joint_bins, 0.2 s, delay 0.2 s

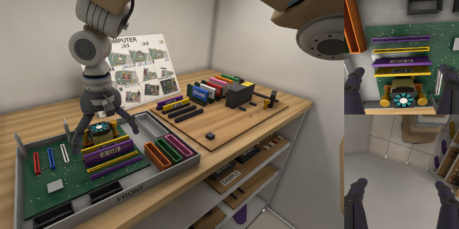R joints 152 4 -146 69 -85 71 35, 404 -243 379, 0 0 -100, 0 100 0, 126, tips 0 -74 146, 0 74 147. L joints 47 139 -116 94 -29 29 35, -131 667 71, 0 0 -100, -95 32 0, 126, tips 0 80 143, 0 -79 144. Torso joints 480. Base. Camera -356 288 378, 70 53 -49, 61 -79 2

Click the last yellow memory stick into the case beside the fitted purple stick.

128 128 128 128 128 128 128 255 128 128 128 128 128 128 117 128 149 136 121 128 141 255 128 129 128 128 127 128 128 128 128 128
